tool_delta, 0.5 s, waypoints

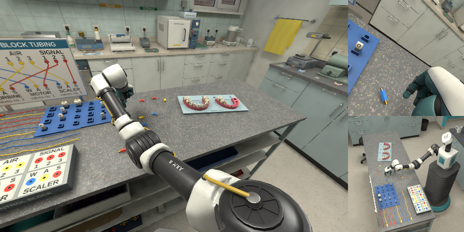R -238 422 608, 6 100 1, -21 0 98, 20, tips 15 22 124, 15 71 126, 6 44 74, -10 40 66, -22 39 60. Base. Head -46 35. Camera 1385, 4 63 77, 100 -7 0

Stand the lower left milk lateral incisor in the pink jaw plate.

R620471504498497478499t500500500i500500500m500500500r500500500l500500500 B500500500
